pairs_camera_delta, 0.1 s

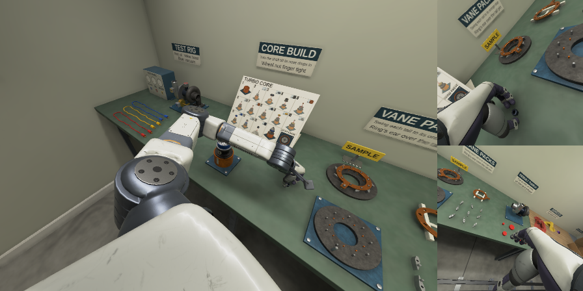R 530 425 -96, 0 73 69, 84 -37 40, 96, tips 15 -12 123, 21 106 124, 4 106 125, -13 107 122, -28 104 102. L 297 157 616, 0 73 68, -89 31 -33, 27, tips 15 -26 124, 24 -68 125, 6 -68 125, -10 -40 66, -21 -39 59. Base. Head 57 43. Camera 1419, 0 -73 -69

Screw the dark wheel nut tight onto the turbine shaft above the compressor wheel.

R: position x=+0 y=+0 z=+0 | L: position x=+0 y=+4 z=+5 rotation rx=+0.0 ry=+0.0 rz=-0.1 grip=+1 thumb thumb_x=+0 thumb_y=+0 thumb_z=+0 middle middle_x=+0 middle_y=+0 middle_z=+0 ring ring_x=+0 ring_y=+0 ring_z=-1 little little_x=+0 little_y=+0 little_z=+0 | base forward=+0 left=+0 turn_left=+0.0 | head pan=-0.1 tilt=+0.0
